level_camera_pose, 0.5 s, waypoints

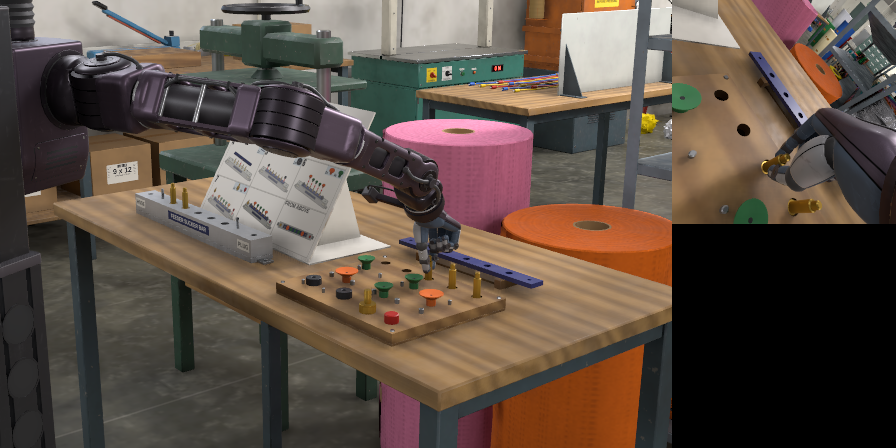R 156 505 1549, 0 100 0, 52 0 85, 2, tips 13 29 104, 13 49 106, 5 37 59, -8 34 53, -18 33 48. Base. Camera 550, 0 27 96, 100 0 0
R539626637500600500552500585002t500500500i500500500m500500500r500500500l500500500 B500500500

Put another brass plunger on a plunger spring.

R536616638500600500552500585000t501507498i501494498m500500497r500501497l500501498
